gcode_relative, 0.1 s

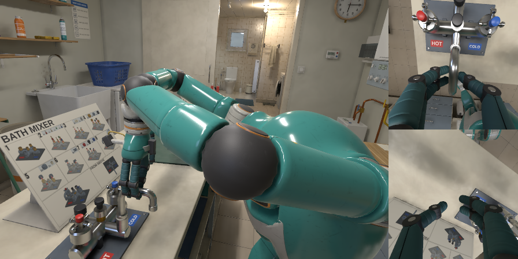R 414 -245 154, 0 -1 -100, 3 100 -1, 22, tips 0 -20 145, 12 19 147, -12 20 147. L 475 -47 170, 5 2 -100, -55 -83 -4, 13, tips 0 16 146, 12 -14 147, -12 -14 147. Base. Camera 541 464 501, -36 -88 -33, -93 36 5

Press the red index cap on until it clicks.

T1 G91 G1 X0.0 Y0.0 Z0.0 A0.0 B0.0 C0.0 S22.3
T2 G91 G1 X0.1 Y0.0 Z-0.4 A0.0 B0.0 C-0.2 S17.1
T2 M100 (thumb) 0.0 1.7 0.2
T2 M100 (index) 0.0 -1.5 0.3
T2 M100 (middle) 0.0 -1.4 0.3
